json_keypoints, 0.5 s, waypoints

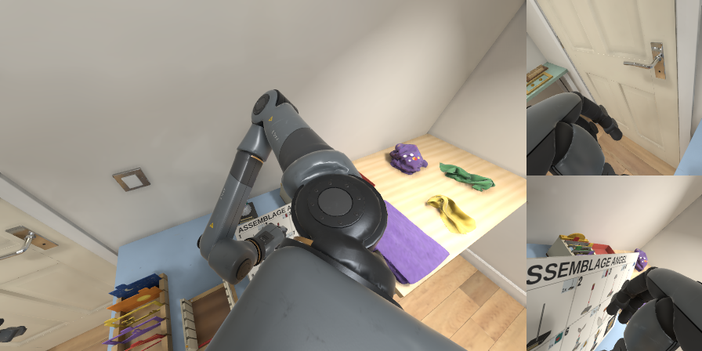R 214 -287 245, -12 -22 -97, -9 -97 23, 43, tips 17 17 124, 26 76 125, 6 77 125, -13 40 67. L 547 210 331, 11 -26 -96, -85 -52 4, 26, tips 17 -17 123, 26 -75 125, 6 -43 75, -13 -40 66. Base. Head -55 45. Camera 98 -65 802, 41 -58 -70, -82 -57 0
{"right": {"points": [229.0, -260.9, 361.0, 217.2, -256.2, 237.6, 211.4, -317.7, 252.1], "thumb": [16.7, 16.6, 123.6], "index": [26.2, 76.4, 124.8], "middle": [5.6, 76.6, 124.6], "ring": [-13.1, 40.2, 66.8]}, "left": {"points": [533.8, 241.3, 445.8, 527.7, 198.3, 331.6, 566.7, 221.9, 329.8], "thumb": [16.6, -17.2, 123.5], "index": [26.1, -75.2, 125.0], "middle": [5.6, -43.4, 74.6], "ring": [-13.1, -40.3, 66.4]}, "base": [0.0, 0.0, 0.000], "head": [-0.961, 0.779]}

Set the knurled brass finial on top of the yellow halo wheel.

{"right": {"points": [85.3, -298.1, 208.4, 83.1, -274.2, 86.5, 74.8, -337.7, 91.1], "thumb": [16.8, 15.7, 123.5], "index": [26.2, 76.9, 124.8], "middle": [5.6, 77.1, 124.6], "ring": [-13.1, 40.0, 67.0]}, "left": {"points": [533.3, 240.3, 446.2, 527.4, 197.3, 332.0, 566.4, 221.0, 330.2], "thumb": [16.5, -17.3, 123.5], "index": [26.2, -75.2, 125.0], "middle": [5.6, -44.3, 73.9], "ring": [-13.3, -40.6, 66.1]}, "base": [0.2, 0.0, 0.000]}
